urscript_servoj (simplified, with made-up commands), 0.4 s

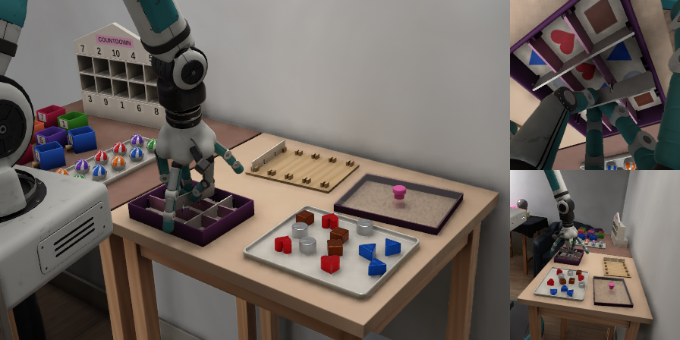R joints 8 21 133 19 20 -109, 469 -25 48, 14 9 -99, 11 99 11, 2, tips 0 -8 147, 102 -33 138, 7 7 147, -6 6 149, -102 -33 138. Torso joints 661. Camera -480 -670 613, 80 43 -42, 46 -89 -4
servoj([0.1331, 0.3717, 2.3159, 0.3385, 0.3470, -1.9002])
rq_move(252)
set_thumb([0.000, -0.008, 0.147])
set_index([0.102, -0.033, 0.138])
set_middle([0.007, 0.007, 0.147])
set_ring([-0.006, 0.006, 0.149])
set_little([-0.102, -0.033, 0.138])
set_torso([0.661])

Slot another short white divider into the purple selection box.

servoj([0.1272, 0.3842, 2.3144, 0.3455, 0.3367, -1.9019])
rq_move(255)
set_thumb([0.000, -0.004, 0.145])
set_middle([0.003, 0.004, 0.145])
set_ring([-0.001, 0.002, 0.145])
